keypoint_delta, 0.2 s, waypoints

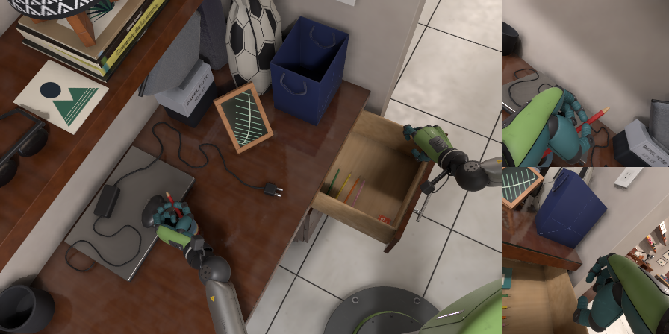R 332 1144 537, -19 91 38, -41 -42 81, 14, tips 18 26 106, 17 67 107, 6 44 74, -9 40 66, -21 39 59. L -302 1037 354, -8 24 97, 100 -1 8, 0, tips 18 -36 106, 19 -54 108, 6 -44 69, -10 -41 61, -22 -40 55. Camera 1447, -9 92 39, 100 10 0

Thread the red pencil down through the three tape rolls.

R500500500502502497498498504i500500500m500500500l500500500 L493512503t501498499i500501499m500500500r500500500l500500500
